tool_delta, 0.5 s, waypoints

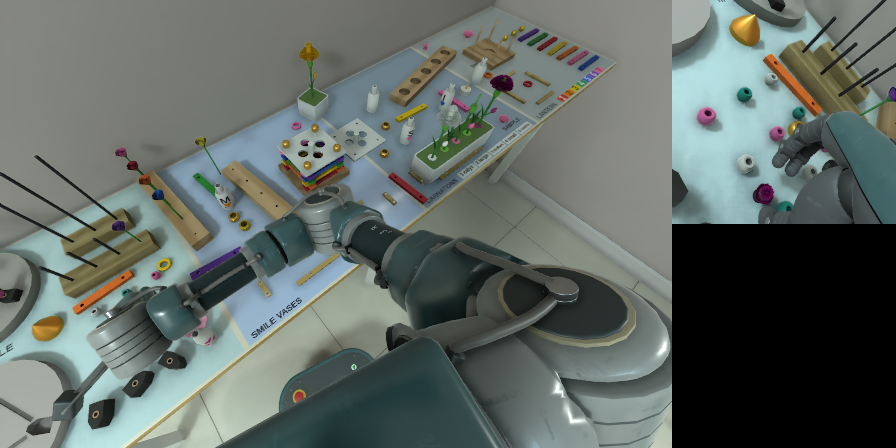R -358 577 93, 0 100 1, -84 0 54, 36, tips 15 21 124, 23 72 125, 6 72 125, -10 41 66, -21 39 59. Base. Head -26 60. Camera 618, 0 87 49, 100 0 0

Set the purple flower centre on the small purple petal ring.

R499500509500500500496t500503500i500497500m500498500r500500500l500500500 B500500500
